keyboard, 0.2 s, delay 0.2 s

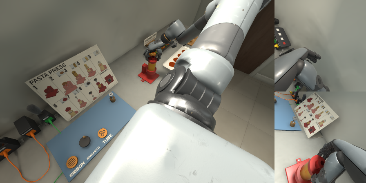R 103 499 618, -1 100 0, -99 -1 12, 52, tips 17 10 123, 26 79 124, 6 78 125, -13 42 57. L -509 187 -68, 7 -4 100, 93 -36 -8, 96, tips 17 13 122, 29 -106 124, 6 -107 125, -18 -107 121. Base. Head -56 55. Camera 682, 0 82 57, 100 0 0

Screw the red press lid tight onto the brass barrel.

R> d1 f1 e14 x15
